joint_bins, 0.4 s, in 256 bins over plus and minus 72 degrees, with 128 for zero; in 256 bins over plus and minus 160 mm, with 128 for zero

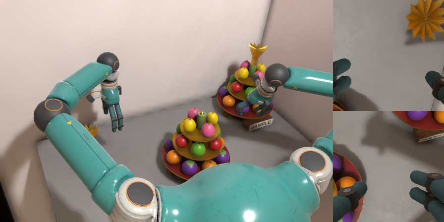R joints 123 98 -77 131 -88 81 -26, 466 -276 213, 39 -1 -92, -4 -100 0, 52, tips 0 -35 146, 12 34 147, -12 34 147. L joints 122 63 -86 79 -75 90 55, 594 215 162, 0 0 -100, 97 22 0, 92, tips 0 55 146, 12 -54 147, -12 -54 146. Torso joints 387. Base. Camera -392 331 967, 75 -25 -61, -27 -96 6

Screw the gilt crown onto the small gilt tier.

128 128 128 128 128 128 128 106 128 128 128 128 128 128 128 128 128 119 128 127 105 125 125 104 186 128 128 128 128 128 128 128 128 128 128 128 128 128
